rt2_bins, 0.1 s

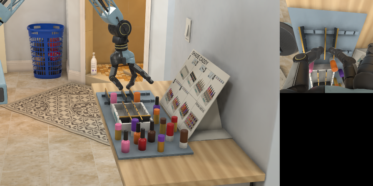R 719 139 84, 10 -2 -100, 98 -15 10, 13, tips 0 -19 176, 30 125 157, 0 17 178, -30 124 157. Camera 105 -1649 738, 34 88 -34, 94 -35 4

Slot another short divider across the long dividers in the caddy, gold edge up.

0 128 128 128 128 128 128 234 128 128 128 128 128 128 128 128 128 128 128 128
